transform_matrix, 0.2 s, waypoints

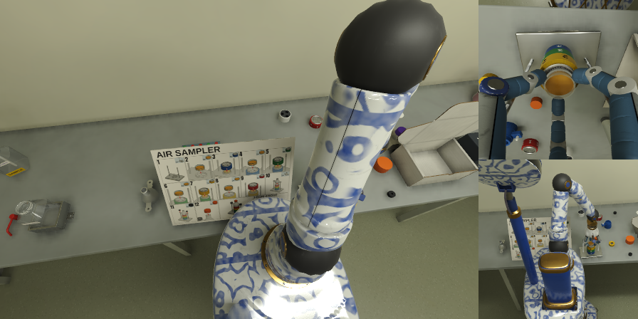R 264 -194 110, 0 0 -100, 44 90 0, 37, tips 0 -25 146, 24 14 146, -24 14 146. Base. Head -6 60. Camera 7 144 781, 50 -5 -87, -10 -99 0
matrix: -0.900 0.436 -0.004 0.264 0.436 0.900 0.005 -0.194 0.006 0.003 -1.000 0.110; gripper: 0.037; thumb: 0.000 -0.025 0.146; index: 0.024 0.014 0.146; middle: -0.024 0.014 0.146
base: 0.000 0.000 0.000
head: -0.104 1.049

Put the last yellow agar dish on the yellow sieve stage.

matrix: -0.904 0.428 -0.003 0.265 0.428 0.904 -0.004 -0.195 0.001 -0.005 -1.000 0.143; gripper: 0.043; thumb: 0.000 -0.029 0.146; index: 0.027 0.016 0.146; middle: -0.027 0.016 0.146
head: -0.105 1.046
